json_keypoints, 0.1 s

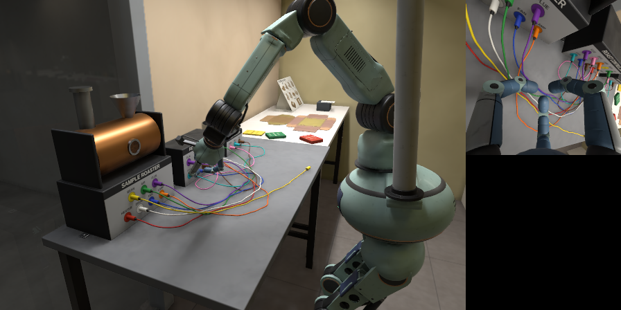R 486 255 159, 52 -32 -79, -16 -95 28, 20, tips 0 -18 133, 15 9 133, -16 9 133. Base. Camera 4 1033 534, 40 -85 -34, -91 -42 -1
{"arm": {"points": [423.2, 293.8, 253.3, 489.0, 273.7, 153.0, 482.5, 236.1, 164.2], "thumb": [0.0, -18.0, 132.7], "index": [15.3, 8.6, 132.6], "middle": [-15.6, 9.1, 132.9]}, "base": [0.0, 0.0, 0.000]}

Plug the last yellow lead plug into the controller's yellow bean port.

{"arm": {"points": [403.5, 252.9, 248.9, 464.7, 223.9, 147.8, 453.0, 187.2, 159.3], "thumb": [0.0, -17.8, 132.8], "index": [15.5, 8.6, 132.6], "middle": [-15.4, 8.8, 132.5]}, "base": [0.1, 0.0, 0.000]}
